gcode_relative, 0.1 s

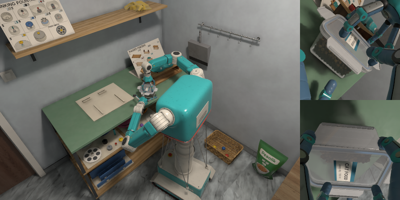R 462 -167 100, 0 1 -100, -92 40 0, 117, tips 0 -69 124, 56 0 124, 0 62 125, -54 0 125. L 427 -76 80, 35 -93 -9, 4 -8 100, 66, tips 0 40 120, 94 0 111, 0 -40 120, -94 0 110. Base. Camera -463 985 1167, 48 -60 -64, -82 -57 -7

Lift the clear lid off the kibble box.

T1 G91 G1 X0.0 Y0.0 Z0.0 A0.0 B0.0 C0.0 S101.7
T2 G91 G1 X0.0 Y0.0 Z0.0 A0.0 B0.0 C0.0 S66.6
